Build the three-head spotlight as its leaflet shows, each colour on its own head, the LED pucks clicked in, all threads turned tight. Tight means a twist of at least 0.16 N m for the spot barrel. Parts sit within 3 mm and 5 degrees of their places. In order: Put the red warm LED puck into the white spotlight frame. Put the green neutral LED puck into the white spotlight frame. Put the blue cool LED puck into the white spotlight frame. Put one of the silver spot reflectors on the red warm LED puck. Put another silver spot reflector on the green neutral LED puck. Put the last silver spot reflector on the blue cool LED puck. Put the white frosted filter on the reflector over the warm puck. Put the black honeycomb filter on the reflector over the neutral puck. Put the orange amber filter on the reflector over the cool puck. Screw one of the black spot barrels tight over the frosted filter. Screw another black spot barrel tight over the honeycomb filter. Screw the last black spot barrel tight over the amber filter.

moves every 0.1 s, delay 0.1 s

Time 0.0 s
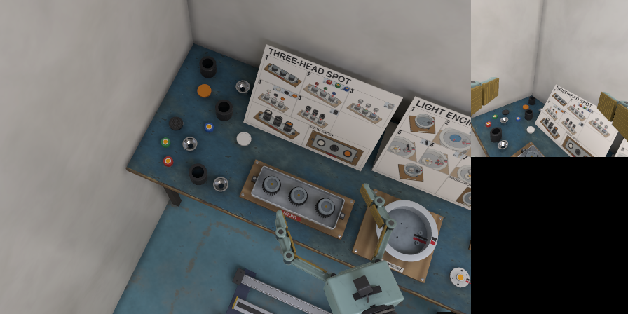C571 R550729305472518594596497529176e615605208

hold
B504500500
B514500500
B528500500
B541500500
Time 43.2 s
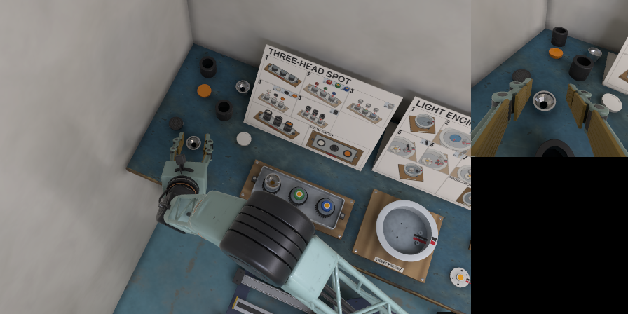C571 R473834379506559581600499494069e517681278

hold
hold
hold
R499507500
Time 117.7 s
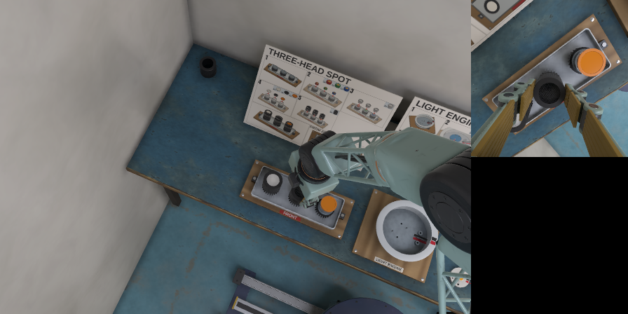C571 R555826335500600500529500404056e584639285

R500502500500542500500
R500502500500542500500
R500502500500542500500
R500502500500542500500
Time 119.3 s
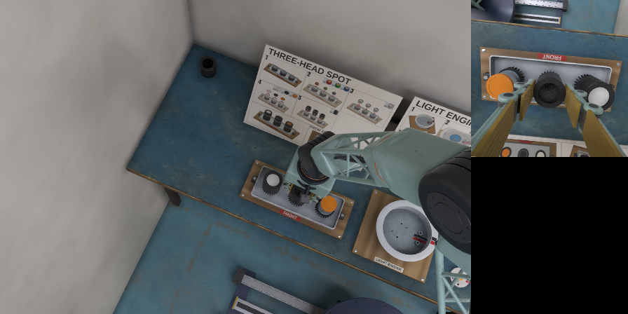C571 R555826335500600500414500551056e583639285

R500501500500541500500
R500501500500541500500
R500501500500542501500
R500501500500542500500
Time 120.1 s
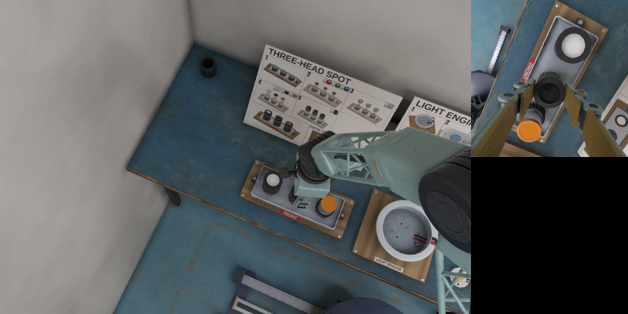C571 R555826335500600500518500598056e584639285

R500501500500542500500
R500502500500539500511
R500502500500525500500
hold
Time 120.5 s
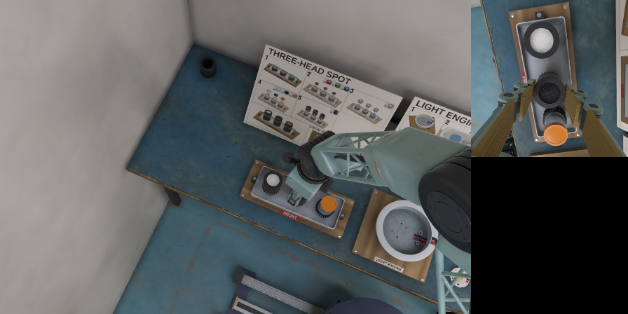C571 R555827335500600500570500572056e583639285

hold
R500502500500500500500
hold
hold
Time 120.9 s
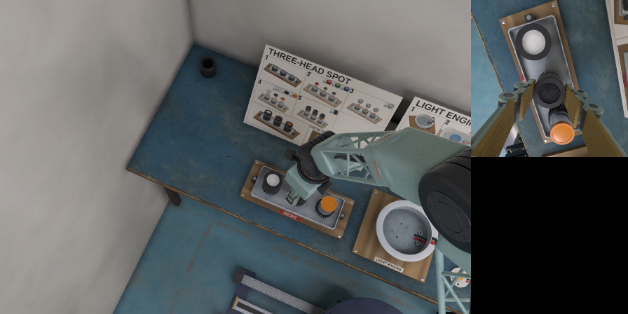C571 R555827335500600500576500566056e583639285

hold
R500499500500497500500
R500499500500483500500
R500499500500467500500
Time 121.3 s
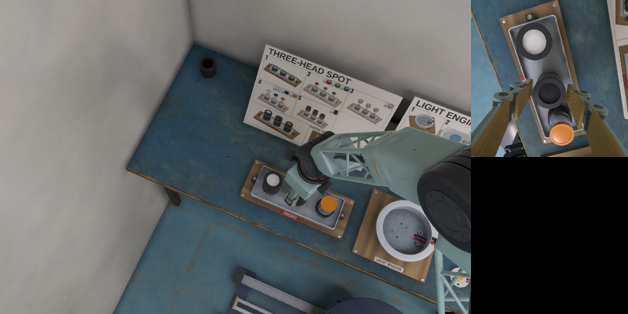C571 R555827335500600500573500569068e583639285

R500499500500458500500
R500499500500457500500
R500500500500458500500
R500500500500458500500
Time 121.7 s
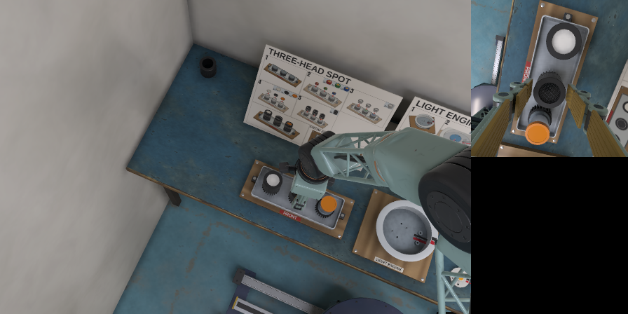C571 R555827335500600500522500598068e583639285

R500500500500457500500
R500500500500457500500
R500500500500458500500
R500500500500458500500
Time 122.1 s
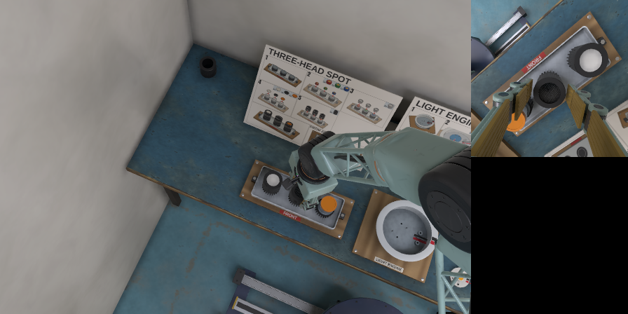C571 R555827335500600500461500592068e583639285

R500500500500458500500
R500500500500458500500
R500500500500458500500
R500500500500458500500
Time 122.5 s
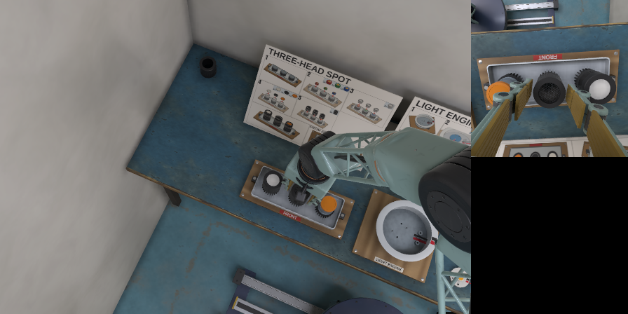C571 R555827335500600500415500552068e584639285

R500500500500457500500
R500500500500457500500
R500500500500458500500
R500500500500458500500
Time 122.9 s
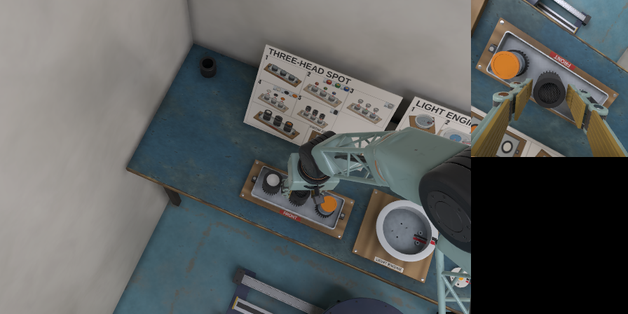C571 R555827335500600500400500492068e584639285

R500500500500458500500
R500500500500458500500
R500500500500458500500
R500500500500457500500
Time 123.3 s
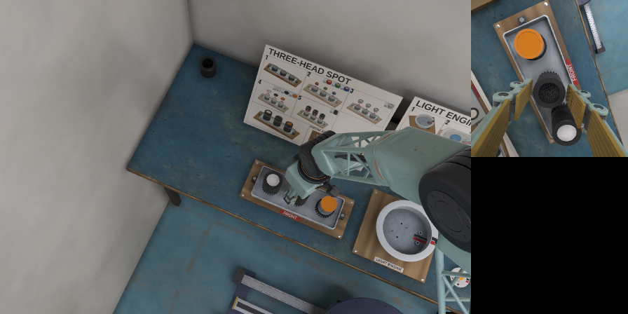C571 R555827335500600500423499436068e584639285

R500500501501457500500
R500500501501469500500
R500500500500486500500
hold
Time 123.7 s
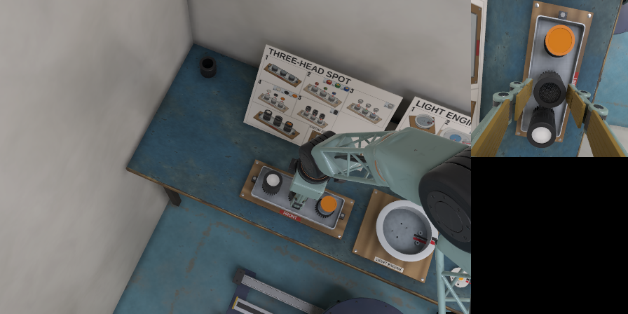C571 R555827335500600500465500406068e584639285

R500500500500500500482
hold
hold
hold
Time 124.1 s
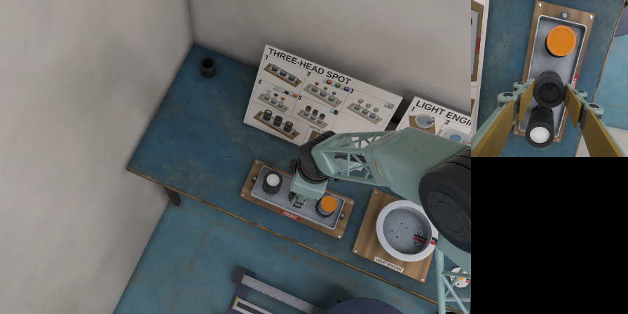C571 R555827335500600500466500406057e584639285

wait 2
R500500500500518500500
R500500500500535500500
R500500500500543500500
R500500500500542500500
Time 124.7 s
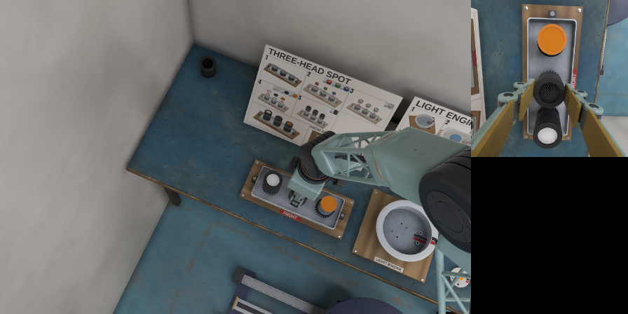C571 R555827335500600500444500417057e584639285

R500500500500542500500
R500500500500542500500
R500500500500542500500
R500500500500542500500
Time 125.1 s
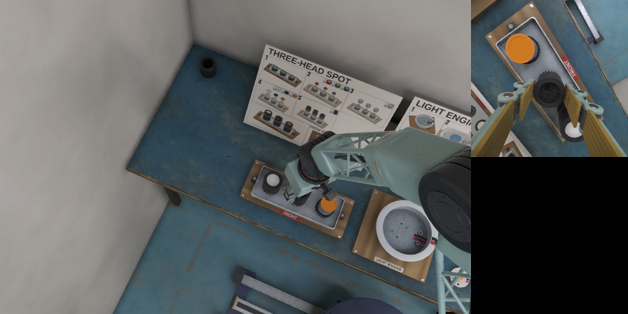C571 R555827335500600500406500466057e584639285

R500500500500543500500
R500500500500543500500
R500500500500542500500
R500500500500542500500
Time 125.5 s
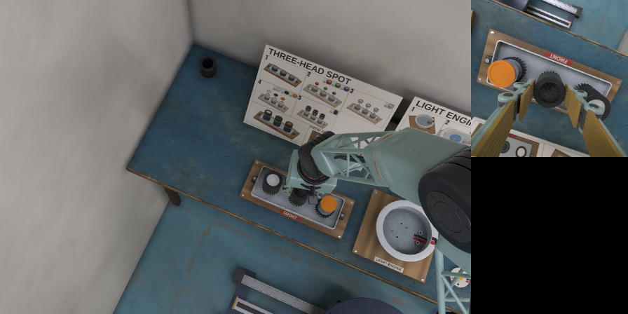C571 R555827335500600500404500527057e583639285

R500501500500542500500
R500501500500542500500
R500501500500542501500
R500501500500543501500
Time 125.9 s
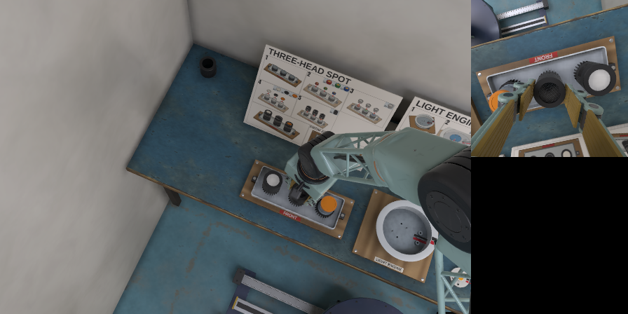C571 R555827335500600500437500578057e583639285

R500501500500543500500
R500501500500542500500
R500501500500542500500
R500501500500542501500
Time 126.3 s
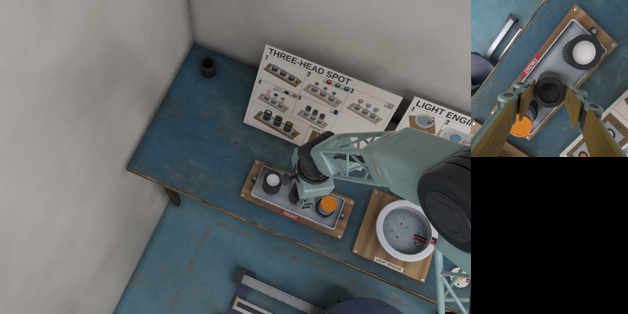C571 R555827335501600500494500600057e583639285

R500501500500543500500
R500501500500543500500
R500501500500542500511
R500501500500531500500
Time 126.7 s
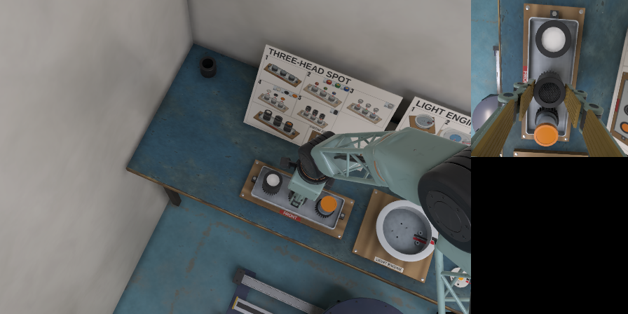C571 R555827335500600500554500584057e583639285

R500501500500515500500
hold
R500500500
R500499500500488500500
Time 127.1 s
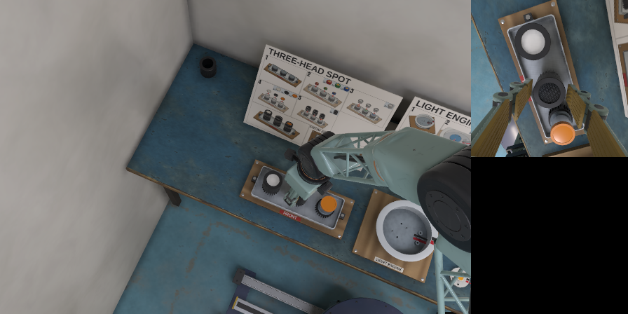C571 R555827335500600500576500565068e583639285

R500500500500472500500
R500500500500461500500
R500500500500458500500
R500500500500457500500
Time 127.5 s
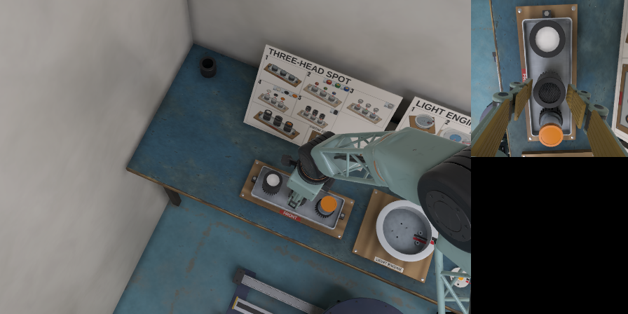C571 R555827335500600500550500587068e583639285

R500500500500457500500
R500500500500457500500
R500500500500458500500
R500500500500458500500
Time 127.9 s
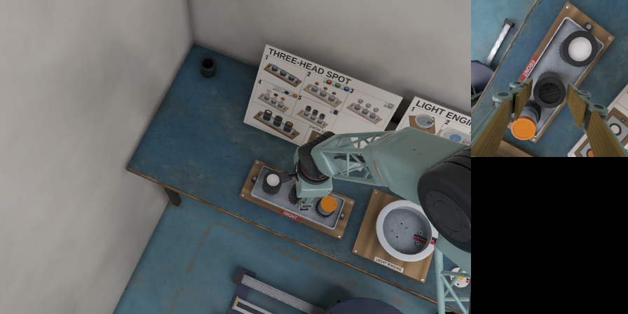C571 R555827335500600500489500599068e583639285

R500500500500458500500
R500499500500458500500
R500500500500458500500
R500500500500458500500
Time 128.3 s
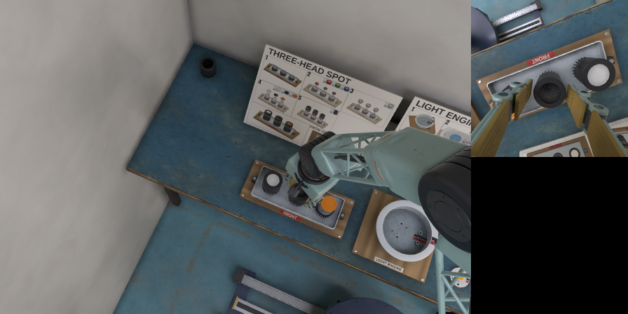C571 R555827335500600500434500575068e584639285

R500500500500457500500
R500500500500458500500
R500500500500458500500
R500500500500458500500
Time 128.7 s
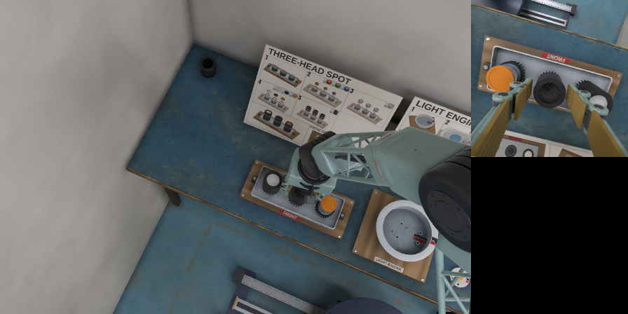C571 R555827335500600500402500522068e584639285

R500500500500457500500
R500500500500457500500
R500500500500458500500
R500500500500458500500
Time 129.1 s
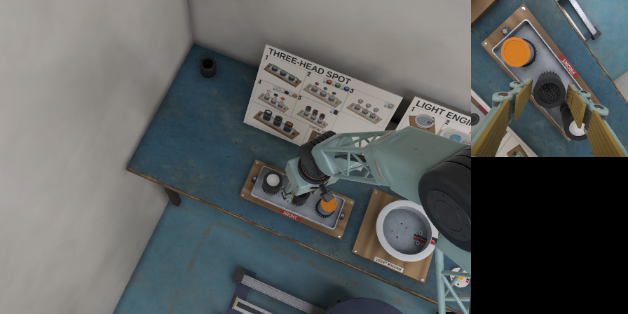C571 R555827335500600500408499460068e584639285

R500500501501458500500
R500500501501458500500
R500500500500463500500
R500500500500478500500
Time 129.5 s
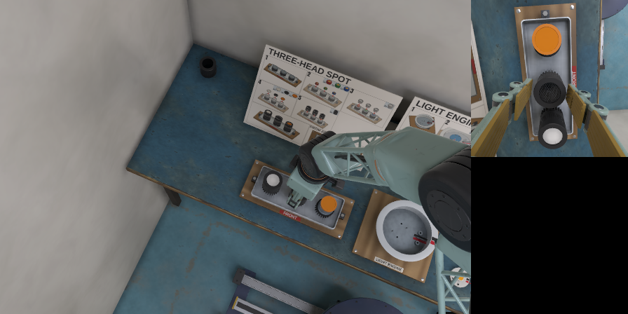C571 R555827335500600500448500415068e584639285

hold
hold
R500500500500501500482
hold
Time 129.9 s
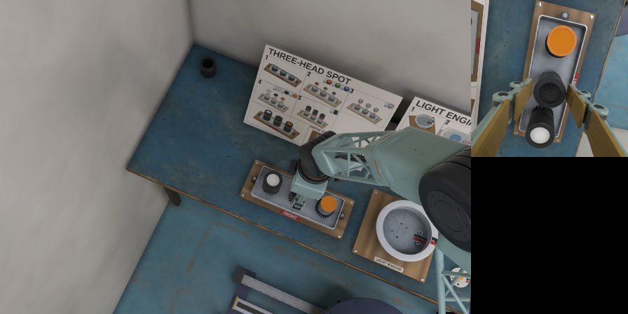C571 R555827335500600500466500406068e584639285

hold
hold
hold
hold
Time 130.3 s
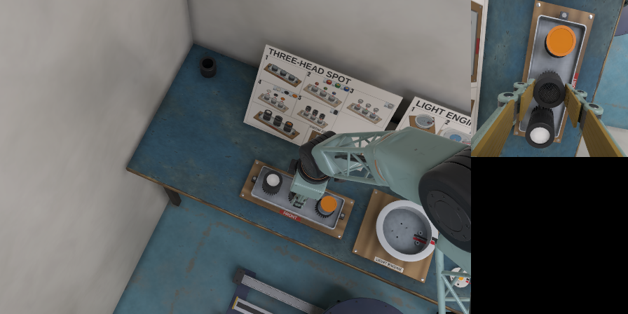C571 R555827335500600500465500406057e584639285

R500500500500505500500
R500500500500520500500
R500500500500535500500
R500500500500541500500
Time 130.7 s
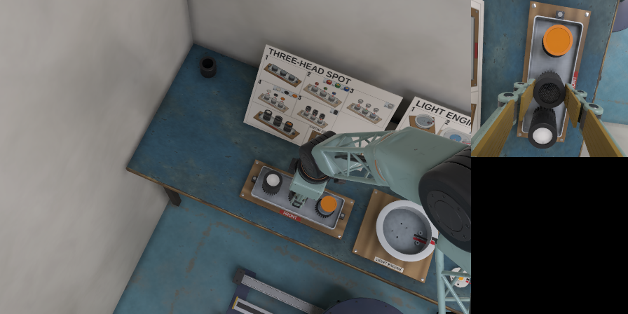C571 R555827335500600500454500411057e584639285

R500500500500542500500
R500500500500542500500
R500500500500542500500
R500500500499542500500
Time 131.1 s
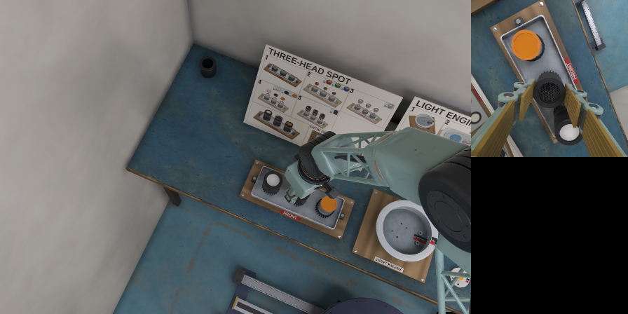C571 R555827335500600500411500453057e584639285

R500500500499542500500
R500500500500542500500
R500500500501542500500
R500500500500541500500
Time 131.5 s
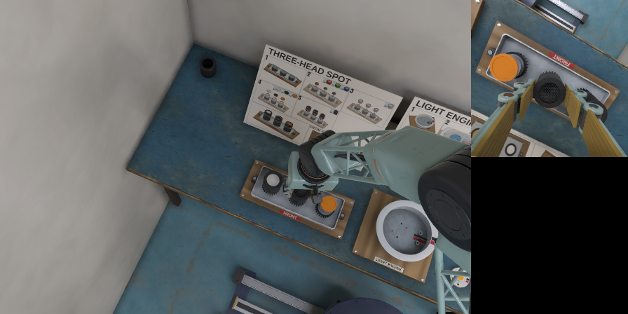C571 R555827335500600500401500513057e583639285

R500500500499542500500
R500500500499542500500
R500500500500542500500
R500500500500541500500
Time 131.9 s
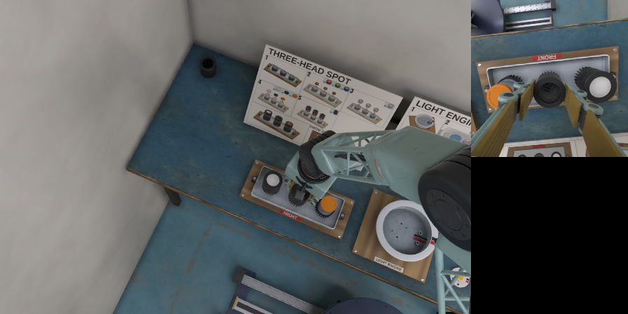C571 R555827335500600500427500568057e584639285

R500500500500542500500
R500500500500542500500
R500500500500542500500
R500500500500542500500
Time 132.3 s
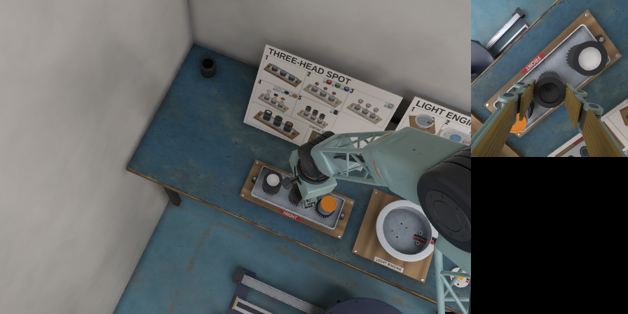C571 R555827335500600500479500598057e583639285

R500500500500542500500
R500500500500542500500
R500500500500541500500
R501500500500537500500
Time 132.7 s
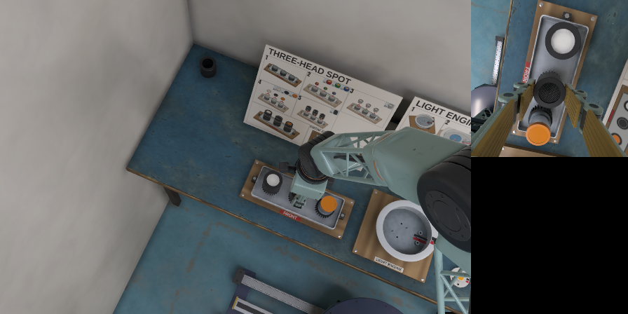C571 R555827335500600500538500593057e583639285

R500500500501530500500
R500500500500521501500
hold
R500500500500503500500
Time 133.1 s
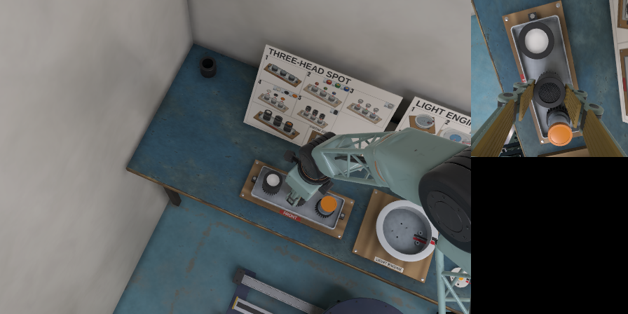C571 R555827335500600500574500568057e584639285

hold
hold
R500500500500500499515
hold
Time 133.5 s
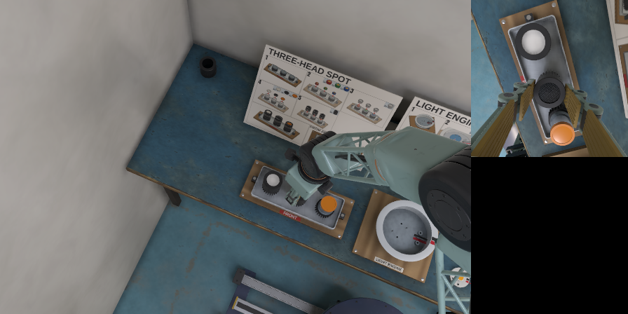C571 R555827335499600500575501566057e584639285

hold
hold
hold
hold
